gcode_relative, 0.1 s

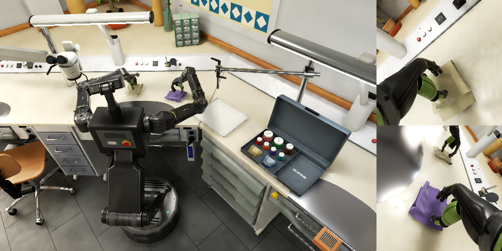R 568 -257 56, 0 0 -100, 39 92 0, 48, tips 15 15 124, 24 78 125, 7 78 125, -10 40 66, -21 39 60. L 662 116 36, 2 0 -100, -100 -1 -2, 49, tips 15 -15 125, 24 -79 126, 6 -79 125, -10 -40 66, -22 -39 59. Base. Camera -938 -536 1235, 69 10 -71, 8 -99 -6

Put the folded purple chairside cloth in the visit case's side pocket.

T1 G91 G1 X0.0 Y0.0 Z0.0 A0.0 B0.0 C0.0 S48.6
T2 G91 G1 X0.4 Y-0.3 Z-3.5 A0.0 B0.0 C0.0 S48.4
